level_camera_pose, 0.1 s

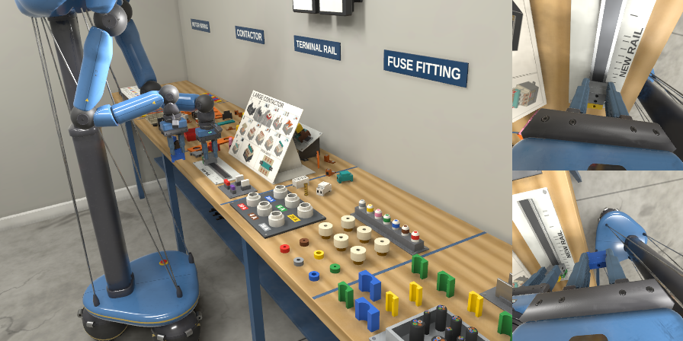R -362 638 1813, 0 100 0, -90 0 -45, 31. L -251 712 1935, -1 100 1, -90 -1 -43, 31. Base. Camera 1623, -3 38 92, 100 8 0
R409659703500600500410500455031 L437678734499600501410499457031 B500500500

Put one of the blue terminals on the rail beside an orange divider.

R409659703500600500410500455000 L438680733499600501410500457001
